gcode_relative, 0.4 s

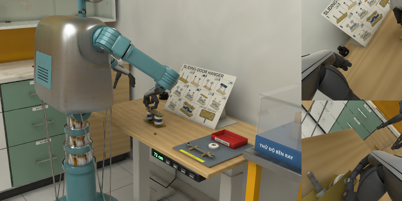R 419 -63 68, 0 -1 -100, -18 98 -1, 2, tips 18 34 106, 19 57 108, 7 44 63. L 418 199 143, 0 0 -100, -93 36 0, 96, tips 15 12 123, 21 -106 124, 4 -106 125. Base. Camera -779 -1623 749, 58 76 -31, 79 -61 0

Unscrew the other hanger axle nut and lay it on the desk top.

T1 G91 G1 X-2.8 Y1.9 Z3.9 A0.2 B0.1 C48.9 S0.0
